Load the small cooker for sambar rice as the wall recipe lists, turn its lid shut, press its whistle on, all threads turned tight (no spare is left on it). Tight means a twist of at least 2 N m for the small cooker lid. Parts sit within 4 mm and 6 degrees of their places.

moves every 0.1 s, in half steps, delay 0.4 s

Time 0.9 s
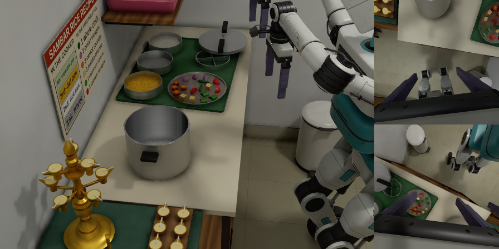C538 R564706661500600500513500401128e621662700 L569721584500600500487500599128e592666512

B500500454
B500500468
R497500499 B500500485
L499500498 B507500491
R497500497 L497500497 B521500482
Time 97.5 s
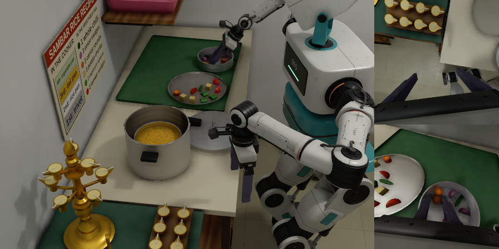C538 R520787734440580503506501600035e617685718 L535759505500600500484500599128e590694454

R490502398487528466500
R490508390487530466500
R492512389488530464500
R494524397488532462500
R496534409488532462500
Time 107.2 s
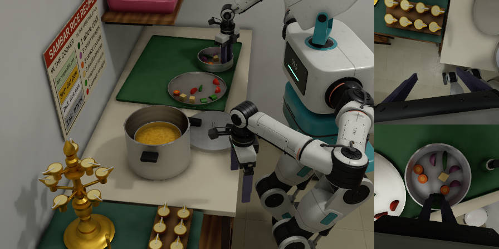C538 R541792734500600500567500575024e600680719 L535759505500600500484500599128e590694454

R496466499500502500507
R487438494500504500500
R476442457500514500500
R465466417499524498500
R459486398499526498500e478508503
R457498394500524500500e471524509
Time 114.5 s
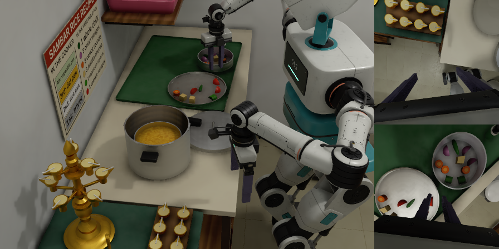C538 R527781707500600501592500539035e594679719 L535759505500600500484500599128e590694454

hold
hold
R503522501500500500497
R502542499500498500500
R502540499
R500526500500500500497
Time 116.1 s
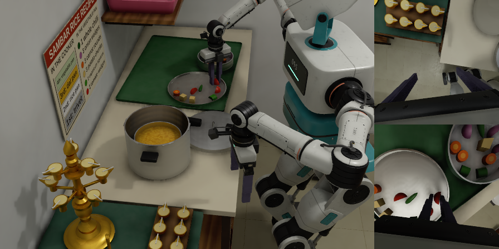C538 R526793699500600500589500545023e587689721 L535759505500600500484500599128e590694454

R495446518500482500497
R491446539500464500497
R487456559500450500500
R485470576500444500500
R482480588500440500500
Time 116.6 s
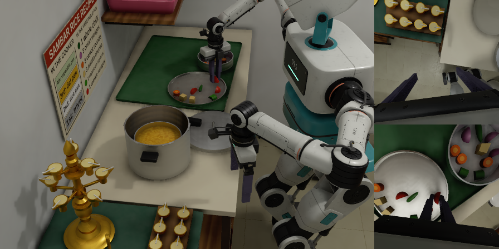C538 R525789700500600500587500549020e588687720 L535759505500600500484500599128e590694454

R478488595500440500500
R479498597502440499500
R480512593502440499500
R481524584503444501500
R487536557501458502500
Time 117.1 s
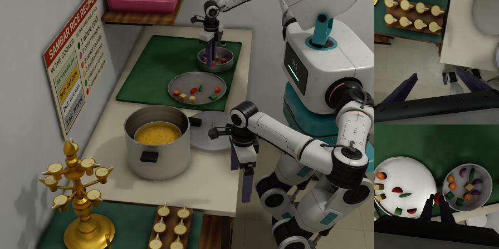C538 R521779719500600499553500585019e591684720 L535759505500600500484500599128e590694454

R491538530502474499510
R495524512502488499500
R499508503
hold
hold
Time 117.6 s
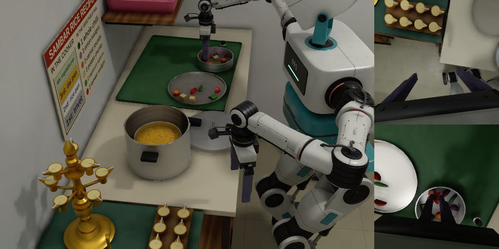C538 R517785740500600499509501600019e586695721 L535759505500600500484500599128e590694454

hold
R512470477498480507506
R523444448495458512500e549420495
R529452419492446513500
R526480397488438514500
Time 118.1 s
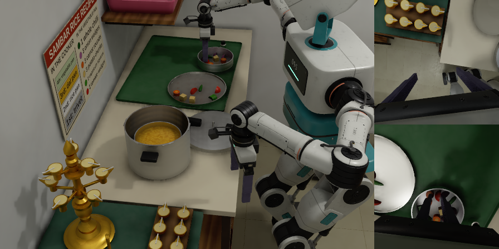C538 R516787741500600500506500600029e585698722 L535759505500600500484500599128e590694454

R521498384487434517500
R518504374487432517500
R515506371488432516500
R513508372488432516500
R514518382487434517500
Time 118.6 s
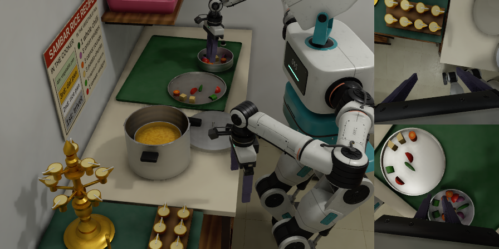C538 R522778721490599491461504592035e596682720 L535759505500600500484500599128e590694454

R516526400488438514500
R510522440492460509500
R503512478495484504500
R501504496
hold
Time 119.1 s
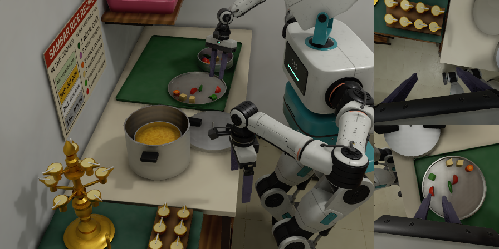C538 R527782688486595473413501549035e601681719 L535759505500600500484500599128e590694454

R500500500500500500500
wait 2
R502520499500492500497
R506538498500486500500
R504540499
R502530499
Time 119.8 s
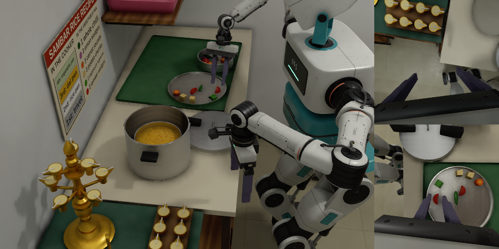C538 R528784682487594468407500537035e600684720 L535759505500600500484500599128e590694454

R500516500500500500497
hold
R500500500502500499497
hold
R502498499500500500497
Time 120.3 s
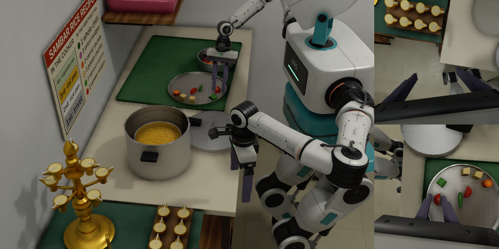C538 R528792682489594467405500531029e596687721 L535759505500600500484500599128e590694454

hold
R500500500500500500497
hold
R499496503500500500497
R499468515
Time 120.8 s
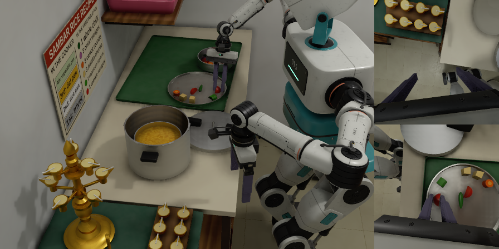C538 R529792682489594468405500531023e596688721 L535759505500600500484500599128e590694454

R501440535500500500497
R504444570500500500497
R508464603500500500497
R508478617e523502499
R507484620500500500497
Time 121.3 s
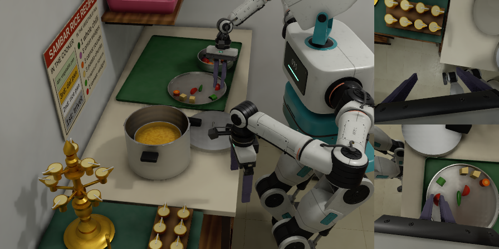C538 R528787684489594468405500531019e597686721 L535759505500600500484500599128e590694454

R508490622
R507500620
R505520608
R506540589
R502550552
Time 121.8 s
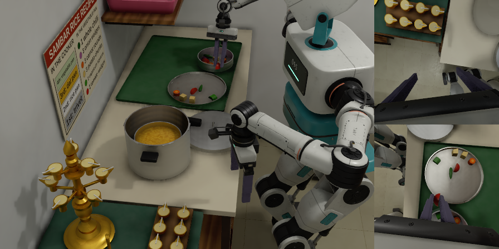C538 R530779714489594467405500532018e604683720 L535759505500600500484500599128e590694454

R500550519502500499511
R501530504
R501510502
hold
hold
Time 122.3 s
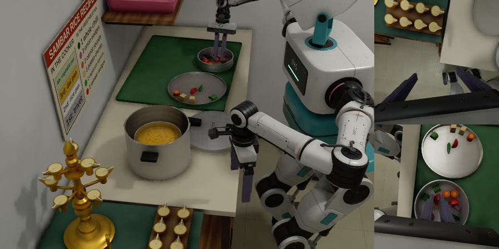C538 R531787736489594467405500531018e597692722 L535759505500600500484500599128e590694454

hold
hold
R495466491504498499503
R488436476506498498500
R473448442510498497500
R458478410511498496500
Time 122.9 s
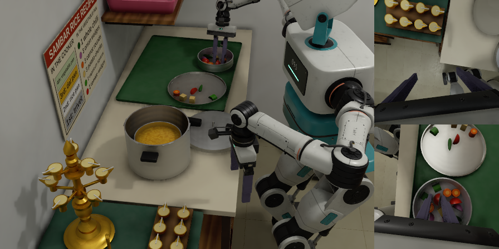C538 R531789736489594468405500531029e596693722 L535759505500600500484500599128e590694454

R449496395510498497500
R450502392508498498500
R452504391508498498500
R452504391508498498500
R452506391506498500500
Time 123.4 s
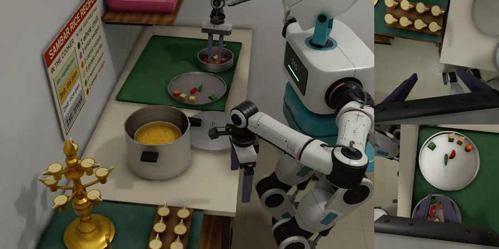C538 R524780721492597475404500529032e598688721 L535759505500600500484500599128e590694454

R452504391508498499500
R454504391510498497500
R455506393511498496500e410594470
R457514398515496495500e401584454
R462520409520494496500e399572440
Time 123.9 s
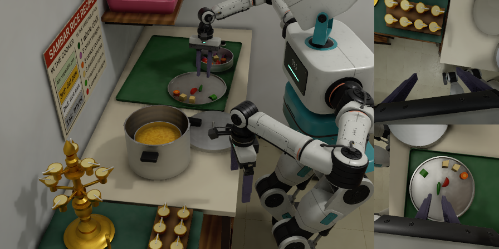C538 R511781691495598483404499527032e587698722 L535759505500600500484500599128e590694454

R478518444516496497500e435548454
R491510480508498499500
hold
R502502499500500500500
hold
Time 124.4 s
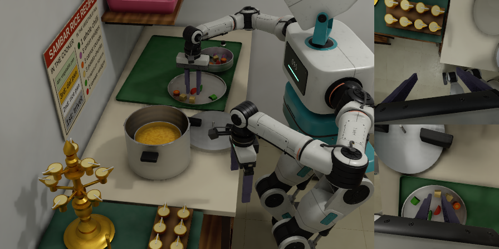C538 R500784664499600498403500523032e562722712 L535759505500600500484500599128e590694454

hold
R500500500
hold
R500502500500500500497
R501520502
R501538504
R501538504500500500497
R500530500
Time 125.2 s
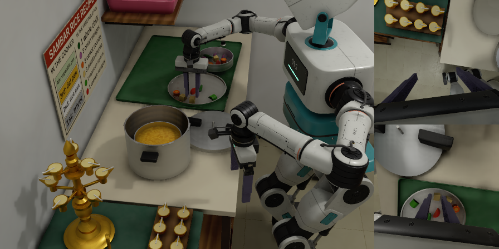C538 R500785663500600500403500523032e559724709 L535759505500600500484500599128e590694454

R500516500500500500497
hold
R500500500500500500497
hold
R500500500500500500497
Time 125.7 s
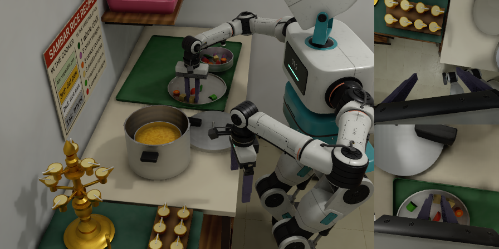C538 R500793663500600500403500523026e560726709 L535759505500600500484500599128e590694454

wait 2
R506470511500508500497
R513442527500520500500
R529444556500532500500
R544462583499538498500
R552478597499538498500
R553486599500534500500
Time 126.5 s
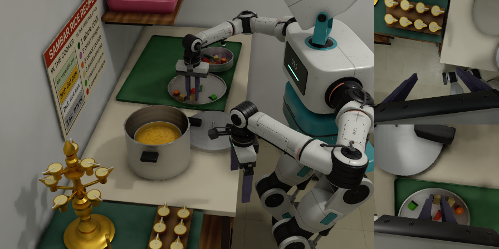C538 R501789665500600500404500528023e560725709 L535759505500600500484500599128e590694454

R555490598500530500500
R555494600500528500500
R553496600499528498500
R553496600499528498500e562436497
R553498600500528500500e554448493
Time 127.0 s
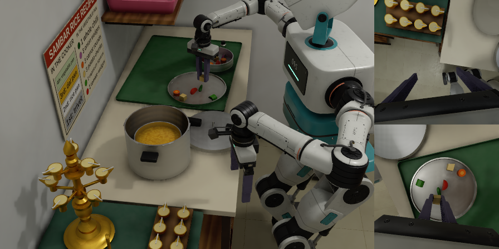C538 R513780689500600500418500558023e579708720 L535759505500600500484500599128e590694454

R553498600502528499500e548456491
R553500600502528499500e539468492
R553504600500530500500
R551512599500532500500
R547520594502534499500
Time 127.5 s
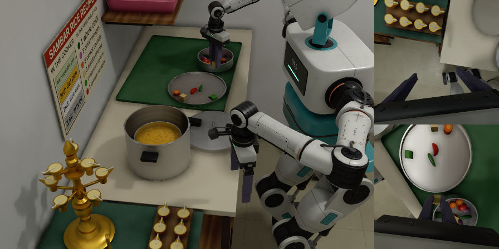C538 R528779717500600500437500578023e597687721 L535759505500600500484500599128e590694454

R535530569502530499500
R519536538502522499507
R507526517502512499500
R501508504
R499500498500500500500
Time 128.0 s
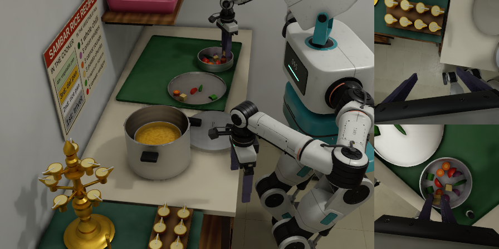C538 R542783744500600500464500593023e605682719 L535759505500600500484500599128e590694454

hold
hold
R478476478500500500507
R455456452498498501500
R444462430497492503500
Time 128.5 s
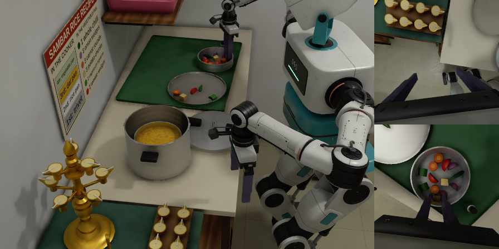C538 R543787747500600500471500596030e603683720 L535759505500600500484500599128e590694454

R438480413496486506500
R436492405494482508500
R436498405493480511500
R438500405493480511500
R437500403493480511500
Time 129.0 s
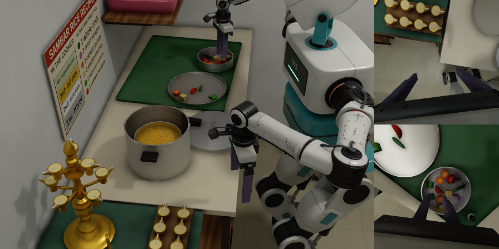C538 R534780735498600498467501594037e602683720 L535759505500600500484500599128e590694454

R437500403491478511500
R437500403492476513500
R437500403492476513500
R437498403491478511500
R435500403491478511500
